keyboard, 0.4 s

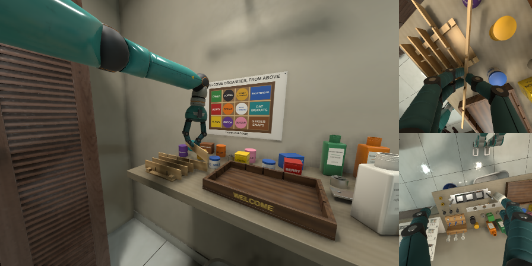R 470 -207 -7, 0 100 1, -76 -1 65, 126, tips 0 -75 146, 12 74 147, -12 74 147. L -23 115 529, -10 99 -3, 93 11 35, 0, tips 0 7 145, 12 -7 146, -12 -7 146. Base. Head 40 8. Camera 220, 0 14 99, 100 0 0

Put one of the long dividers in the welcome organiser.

L> d57 s58 e43
